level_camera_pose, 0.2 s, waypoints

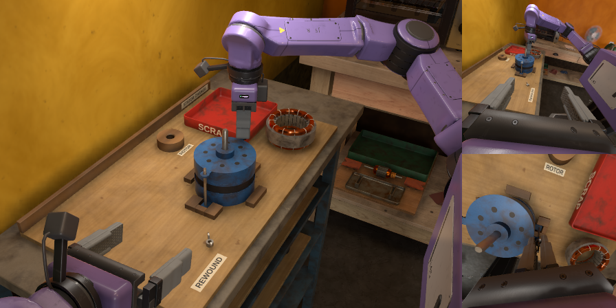R 34 568 879, 0 100 0, 4 0 100, 12. L -98 460 435, 44 28 85, 89 -3 -45, 94. Camera 682, 1 58 81, 100 -2 0
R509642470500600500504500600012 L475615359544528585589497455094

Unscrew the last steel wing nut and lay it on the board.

R509642470500600500504500600034
